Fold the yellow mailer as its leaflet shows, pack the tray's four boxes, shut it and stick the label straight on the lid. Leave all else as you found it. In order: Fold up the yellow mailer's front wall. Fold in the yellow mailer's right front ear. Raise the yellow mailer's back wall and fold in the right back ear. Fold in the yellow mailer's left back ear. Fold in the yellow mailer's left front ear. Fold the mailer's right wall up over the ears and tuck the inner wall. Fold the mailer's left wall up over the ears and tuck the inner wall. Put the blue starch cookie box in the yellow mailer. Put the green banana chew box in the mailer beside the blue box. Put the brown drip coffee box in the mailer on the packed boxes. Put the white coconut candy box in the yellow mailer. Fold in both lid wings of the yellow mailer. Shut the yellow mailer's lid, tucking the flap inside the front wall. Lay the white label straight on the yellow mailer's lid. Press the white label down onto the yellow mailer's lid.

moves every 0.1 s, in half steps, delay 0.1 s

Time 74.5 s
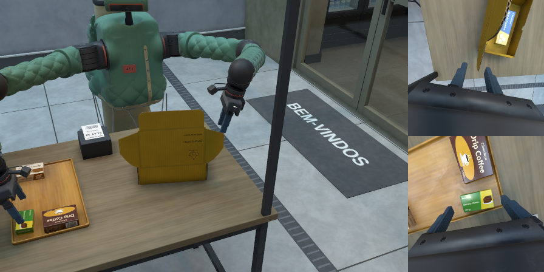C533 R357746512525597507528500404108e298691628 L518701575474596495488502599040e550678701

R501548502
R501522504
hold
R501494504
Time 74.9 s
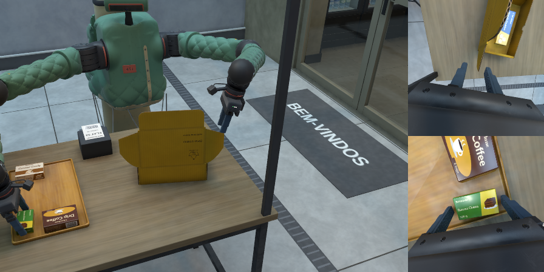C533 R357755512525596507527500404108e297694628 L518701575474596495488502599040e550678701

R501494504500500500479
hold
hold
hold
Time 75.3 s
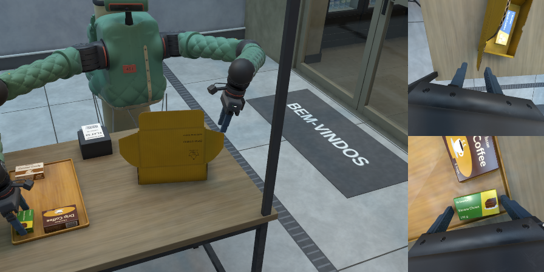C533 R357755512525596507527500404098e298694628 L518701575474596495488502599040e550678701

hold
hold
R501496502500500500497
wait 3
R504458507e526486490
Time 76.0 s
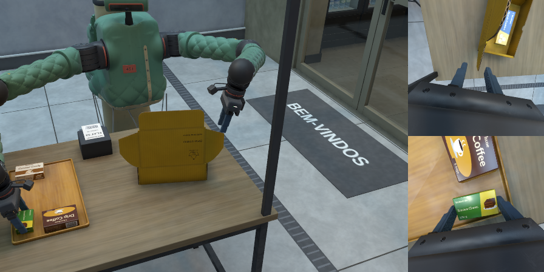C533 R357755512525596507527500404089e298694628 L518701575474596495488502599040e550678701

R512420517500506500500
R538394547498522501500
R560402577500538500500
R580424599500552500500e458472528
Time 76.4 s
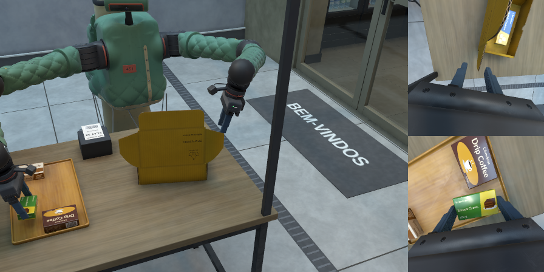C533 R364738520526597503512500401089e291686632 L518701575474596495488502599040e550677701

R586458605500562500500e464474526
R595480613500568500500e471480522
R596486618502568499500e482482516
R599488620502566499500e496480508
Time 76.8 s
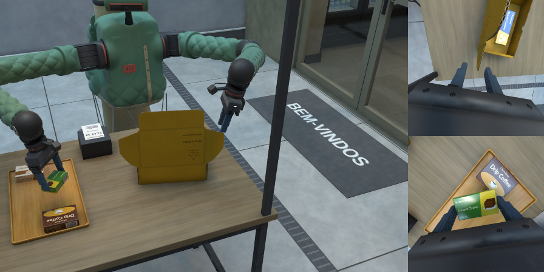C533 R383732542524597491467499406089e281681640 L518701575474596495488502599040e550678701

R599488622502568499500e510476499
R601486621502566499500e528470489
R599488620502566499500e539466483
R599488620500566500500e555462476
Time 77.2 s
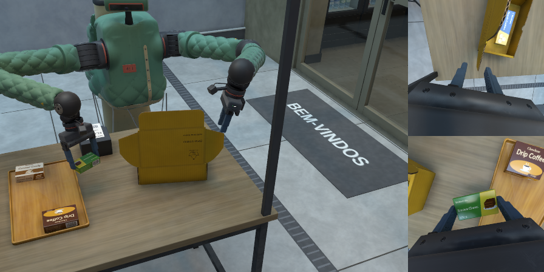C533 R403730567517597481427500432089e283674640 L518701575474596495488502599040e550678701

R599488613500564500500e571454471
R603492593500558500500e589452463
R607494565502548499500e606456458
R606500531502530499500e612470456
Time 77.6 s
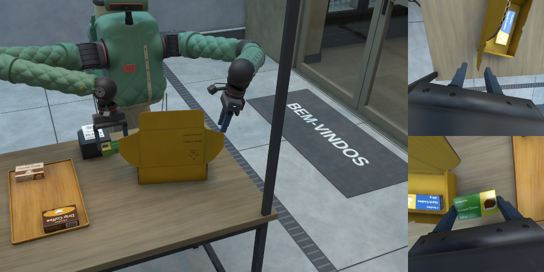C533 R425729586508596475405499468089e299663634 L518701575474596495488502599040e550677701

R606506508500516500500e614482457
R609506493499512498500e621486459
R610504488499510498500e621492464
R610506488500510500500e626498466
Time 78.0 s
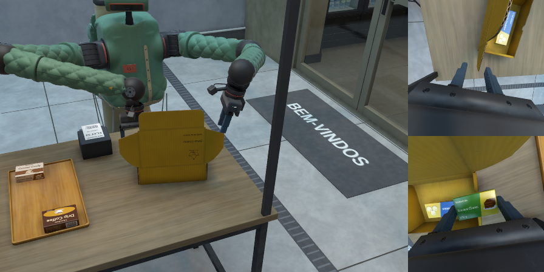C533 R447731586506597475402500478089e321659628 L518701575474596495488501599040e550677701

R612506488500510500500e629502472
R612506488499510498500e629506476
R605504488497510499500e622512480
R567500493e584512486
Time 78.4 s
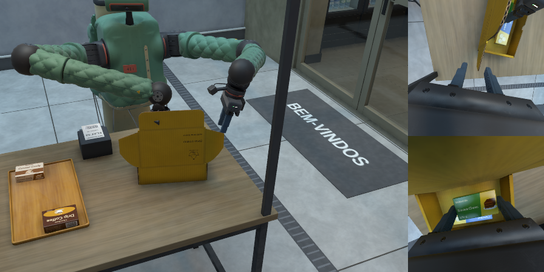C533 R470733583503597475401500486089e346658624 L518701575474596495488502599040e550677701

R523498499
R498494501
hold
hold
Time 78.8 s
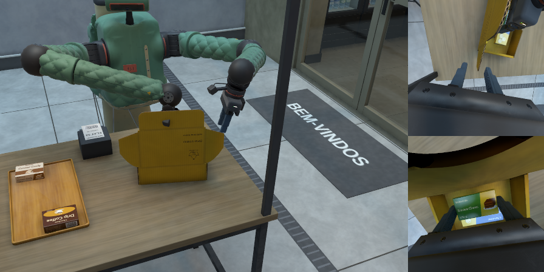C533 R473733582504596474401500486089e349658623 L518701575474596495488502599040e550677701

hold
hold
R500496500
hold
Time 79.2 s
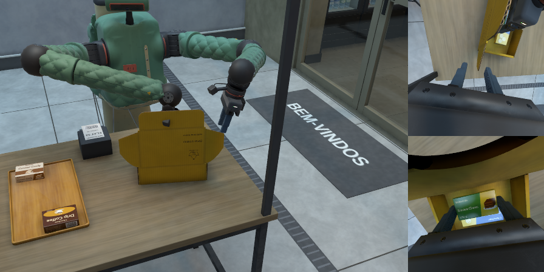C533 R473733582504596474401500486089e349658623 L518701575474596495488502599040e550677701

hold
hold
R501534504
R501572504e522544483
R499592503e523554480
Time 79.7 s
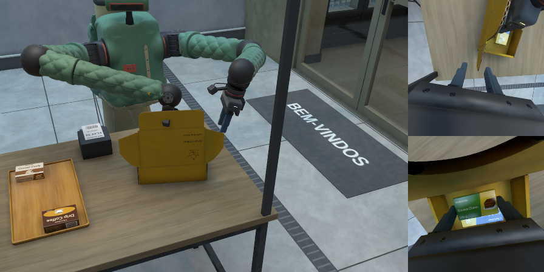C533 R473738582504596474401500486089e349661622 L518701575474596495488502599040e550677701

R501582502e522548483
R499562504e520542485
R499534504500500500521e518528490
R499512504
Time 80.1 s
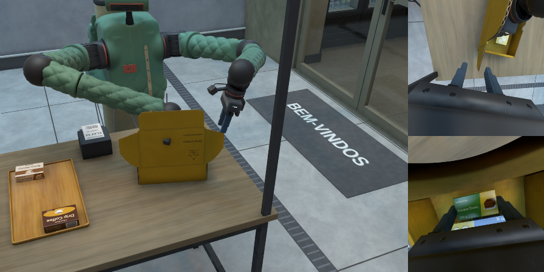C533 R473754582503596474401500486089e351667620 L518701575474596495488502599040e550677701

hold
hold
hold
hold
hold
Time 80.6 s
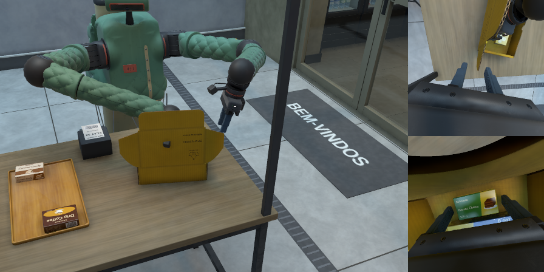C533 R473755582503597474401500486110e351667620 L518701575474596495488502599040e550677701

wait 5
R499452515
R498408526e497468511
R493388530e492458515
R482398529500502500488e486464515
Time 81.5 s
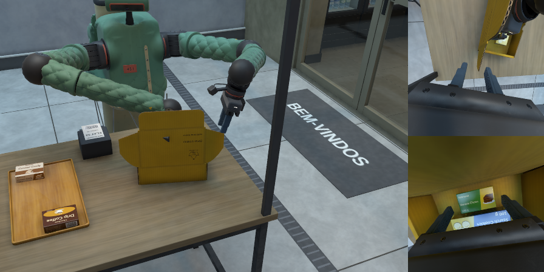C533 R473744585504596474401500486110e348660622 L518701575474596495488502599040e550677701

R438426524502518499500e454478513
R392458516504534499500e418492513
R359480511506544498500e394502517
R351486512505546496500e385510522
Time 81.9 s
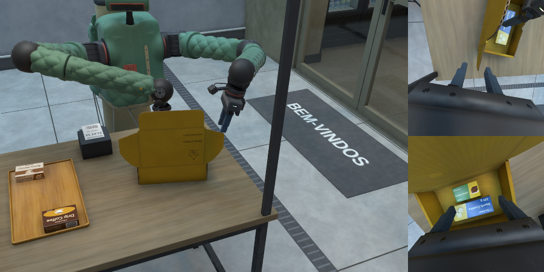C533 R457731589500597475400501502098e330655627 L518701575474596495488502599040e550677701

R349488512505546496500e383514527
R351488512506546498500e386516532
R358490497506546498500e398524530
R368490475506546498500e412530528
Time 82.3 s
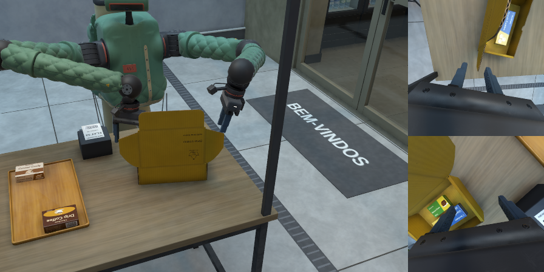C533 R426729591496598479406503534098e304658635 L518701575474596495488502599040e550677701

R382494439506544500500e438530517
R400496410506542498500e468528506
R418502387506542498500e496524493
R431504375504542499500e519520481
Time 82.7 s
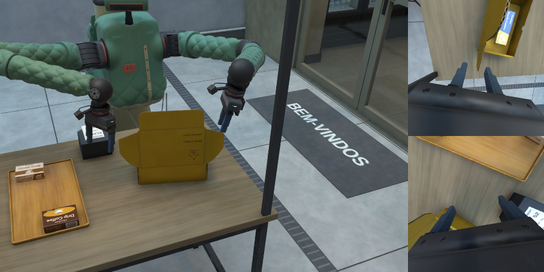C533 R403728576492599486421503562098e293663638 L518701575474596495488502599040e550678701

R444506364504542499500e543516470
R459510364502540499500e563516461
R467518362502540499500e580520454
R471522369502538499500e587526451
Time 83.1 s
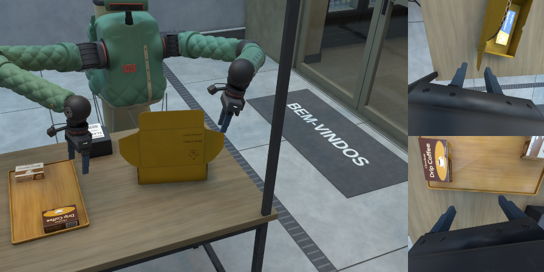C533 R392731548490599492443501582098e301665633 L518701575474596495488502599040e550678701

R477524388501528497500e582530455
R482530403499518498500e581534458
R485532419498512501500
R486532429498512501500
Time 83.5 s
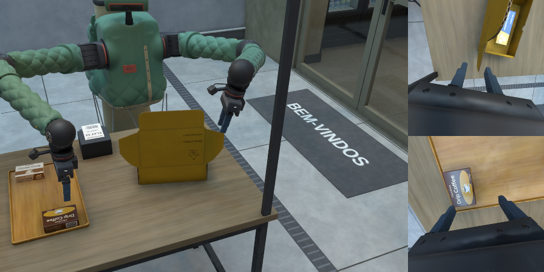C533 R386737525490599496460499592098e314670626 L518701575474596495488502599040e550678701

R492520454
R499506484
R503496501
hold
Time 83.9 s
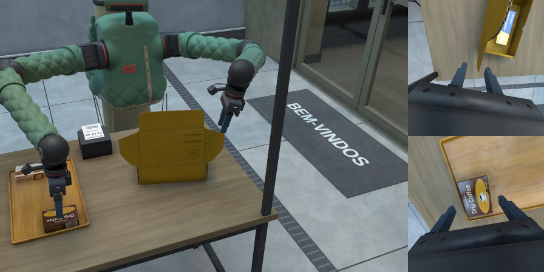C533 R385742516490599497464500593098e318673624 L518701575474596495488502599040e550677701

hold
hold
R503498501
hold
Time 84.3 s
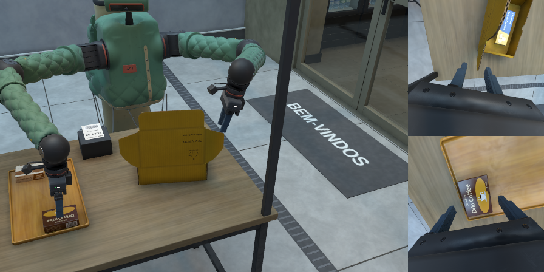C533 R385742516490599496464500593098e318673624 L518701575474596495488502599040e550678701

hold
R501494504
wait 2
R499530504
R497560505500502500500e524536482
